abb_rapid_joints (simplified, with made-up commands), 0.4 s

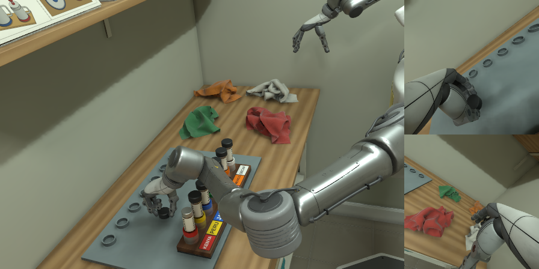R joints 22 138 -15 137 103 -38 47, 471 -399 1102, 0 0 -100, 100 0 0, 104, tips 9 -10 133, 25 112 135, 7 113 135, -11 113 131. L joints 51 76 -61 108 49 -58 64, 683 412 851, 0 0 -100, -99 -14 0, 30, tips 15 -27 134, 26 -73 135, 7 -74 135, -11 -44 66. Torso joints 621. Base. Camera 64 1085 1602, 48 -73 -49, -86 -49 -12
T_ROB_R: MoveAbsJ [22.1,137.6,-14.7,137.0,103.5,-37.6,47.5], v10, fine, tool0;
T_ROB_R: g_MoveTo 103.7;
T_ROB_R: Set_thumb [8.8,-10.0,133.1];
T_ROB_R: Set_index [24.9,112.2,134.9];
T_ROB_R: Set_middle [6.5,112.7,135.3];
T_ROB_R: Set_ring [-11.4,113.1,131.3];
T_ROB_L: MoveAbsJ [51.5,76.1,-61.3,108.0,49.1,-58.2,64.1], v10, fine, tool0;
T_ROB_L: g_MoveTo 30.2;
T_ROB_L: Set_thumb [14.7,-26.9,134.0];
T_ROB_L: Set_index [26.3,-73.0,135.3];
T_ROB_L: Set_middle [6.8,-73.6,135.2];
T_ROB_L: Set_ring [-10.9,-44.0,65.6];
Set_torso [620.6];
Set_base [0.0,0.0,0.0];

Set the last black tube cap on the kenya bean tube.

T_ROB_R: MoveAbsJ [22.1,137.6,-14.6,136.9,103.6,-37.7,47.4], v10, fine, tool0;
T_ROB_L: MoveAbsJ [55.0,89.7,-59.0,118.5,59.8,-59.4,62.1], v300, fine, tool0;
T_ROB_L: g_MoveTo 15.1;
T_ROB_L: Set_thumb [15.7,-44.9,130.0];
T_ROB_L: Set_index [24.2,-63.5,132.8];
T_ROB_L: Set_middle [6.5,-64.0,132.1];
T_ROB_L: Set_ring [-10.9,-45.1,61.7];
Set_base [-0.1,0.1,0.0];
